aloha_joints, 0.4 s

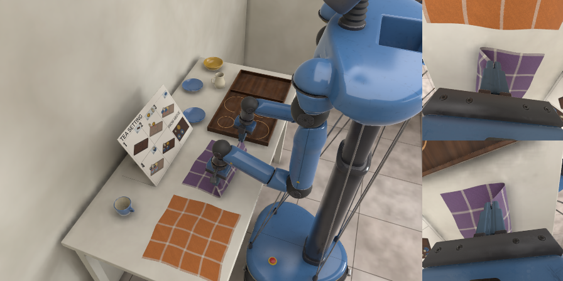R joints -25 -9 116 -3 -102 -61, 372 -94 105, 11 -1 -99, -99 10 -11, 2. L joints -3 -10 117 0 -101 -92, 393 196 103, 11 -1 -99, 99 -10 11, 2. Torso joints 766. Base. Camera 48 1052 1306, 27 -64 -72, -93 -37 -2
[-0.058, -0.173, 2.044, 0.008, -1.757, -1.609, 0.02, -0.431, -0.155, 2.031, -0.055, -1.778, -1.058, 0.03, 0.766, 0.000, 0.000, 0.000]

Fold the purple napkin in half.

[-0.067, 0.074, 1.737, 0.010, -1.716, -1.600, 0.00, -0.312, 0.064, 1.751, -0.042, -1.731, -1.172, 0.05, 0.767, 0.000, 0.000, 0.000]
